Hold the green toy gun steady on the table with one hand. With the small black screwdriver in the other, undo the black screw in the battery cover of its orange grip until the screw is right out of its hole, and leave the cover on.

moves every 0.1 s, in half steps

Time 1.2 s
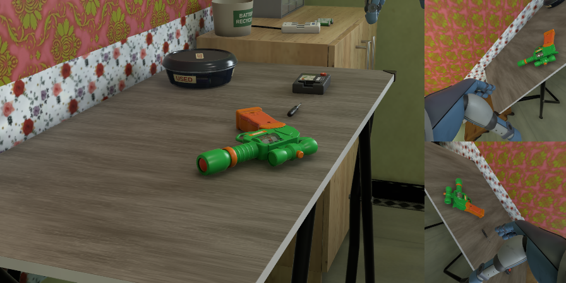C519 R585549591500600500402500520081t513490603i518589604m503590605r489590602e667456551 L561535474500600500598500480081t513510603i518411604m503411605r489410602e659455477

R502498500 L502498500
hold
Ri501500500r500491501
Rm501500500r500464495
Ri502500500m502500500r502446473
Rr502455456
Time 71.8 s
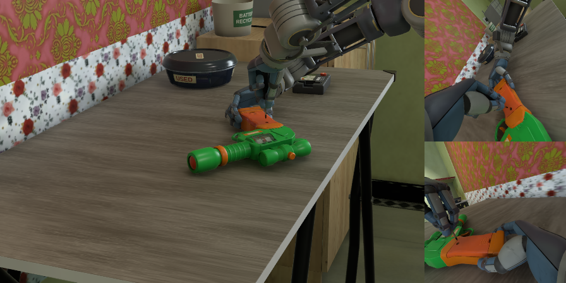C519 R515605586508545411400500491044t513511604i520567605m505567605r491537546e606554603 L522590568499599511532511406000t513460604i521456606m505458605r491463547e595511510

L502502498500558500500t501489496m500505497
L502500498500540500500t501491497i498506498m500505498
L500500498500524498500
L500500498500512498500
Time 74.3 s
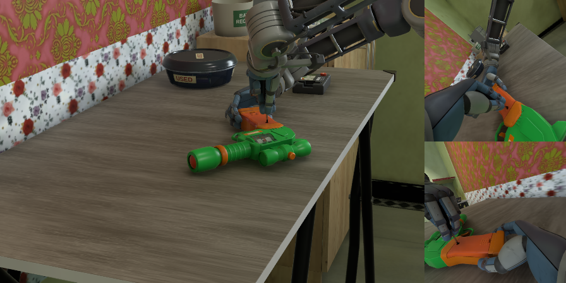C519 R515605586508545411400500491044t512511604i520567605m505567605r491537546e606555602 L522593568502599514509514401000t513460604i521457605m504458605r491463547e590517509

L508542495496448496500
L508542497496446496500
L510542497496446496500e524482522
L510542495496448496500
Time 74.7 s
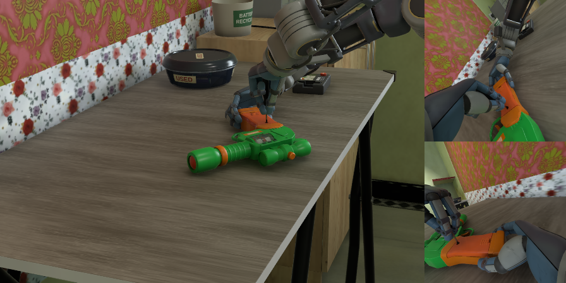C519 R515605586509545411400500491044t512511604i520567605m505567605r491537546e606555602 L522593568497599515550514415000t513460604i521457605m504459605r491463547e597508511

L508542495496448496500
L508542497496446496500
L508542497496446496500
L508544497494446496500
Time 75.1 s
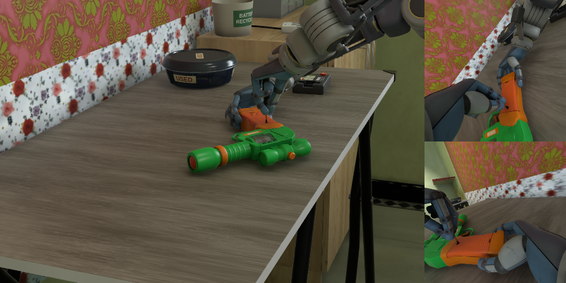C519 R515605586509545411400500491044t512511604i520567605m504567605r491537546e606555602 L522593569492599513579515441000t513460604i521457605m504458605r491463547e604504515

L508544497494446494500
L506546498496450496500
L506546498496454496500e561564618
L506546496496454494500e567586624
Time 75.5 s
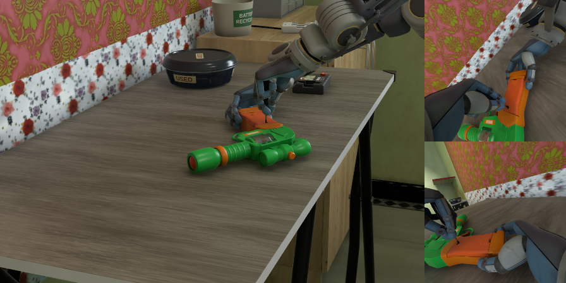C519 R515605586509545411400500491044t512511604i519567605m504568605r491537546e606555602 L523593569488599510595514473000t513460604i521457605m504459605r491463547e619508536

L506544498496452494500e567610622
L506544498496448496500e560624606
L506542498496446496500
L506542498496458496500
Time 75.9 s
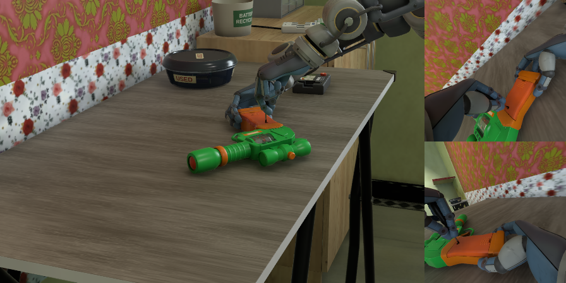C519 R515605586509545411400501491044t512511604i519567605m504568605r491537546e606555602 L522593569486599506599513505000t513460605i521457605m504459605r491463547e632529557

L506542496496478496500
hold
hold
L502528496
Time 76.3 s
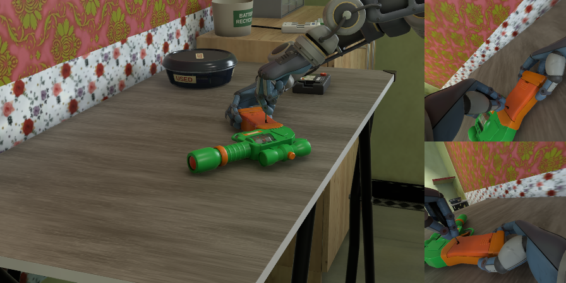C519 R515605586509545411400501491044t512511604i519567605m504568605r491537546e606555602 L523593570485599504597514519000t513460605i521457605m504459605r491463547e634534560

L500516498
L500506498
L500496498
L500492498
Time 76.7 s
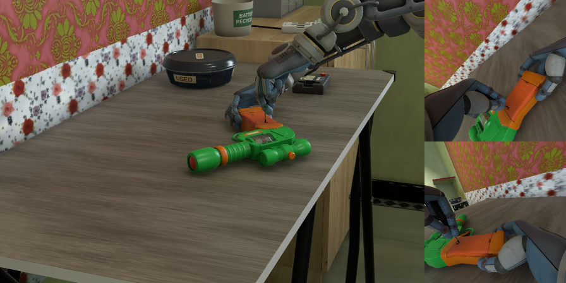C519 R515605586509545411400500490044t513511604i520567605m504568605r491537546e606555602 L522593570487599502597512519000t513459604i521457606m504459605r491463547e634535560

L500488498500504500500
L500488496500524500500t500491497i498505498m501503498
L502492494500546500500m501503498
L502496494500554500500e455400427
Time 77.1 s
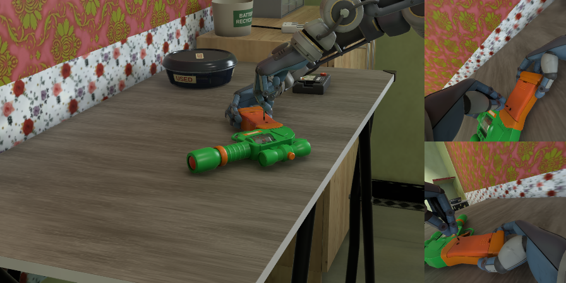C519 R515604586509545411400500491044t513511604i520567605m505567605r491537546e606554602 L522591569488599504599512501000t514459604i521456606m505458605r491463547e631524554

L502498496500554500500
L502500496500556500500
L502496498500558500500t500491497i497506498
L502496500500558500500t500490497i497507498
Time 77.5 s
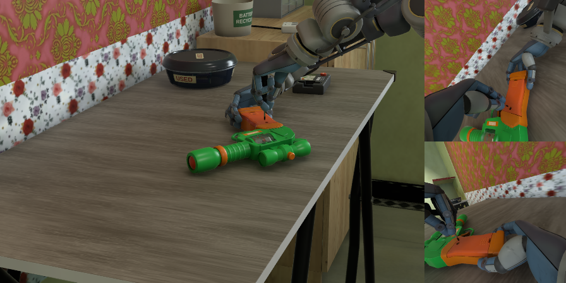C519 R515604586508545411400500491044t513511604i520567605m505567605r491537546e606554603 L522591569491599508591512461000t514459604i521456606m505458605r491463547e615506531

L502496500500560500500t500489495m500505497e436486412
L502498498502566500500t500488495i497509497
L500498498502580500500
L498500496500588500500e437544466
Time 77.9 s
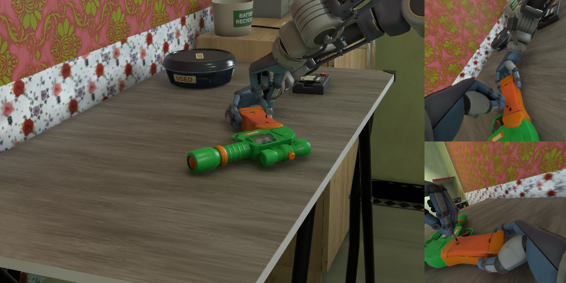C519 R515604586508545411400500491044t513511604i520567605m505567605r491537546e606554603 L522590569496599512560512421000t514459604i521455606m505458605r491463547e602506514

L500502496500584500500
L500502498500572498500
L500502496500556498500t500492497i497507497m500503499
L502502496500542500500
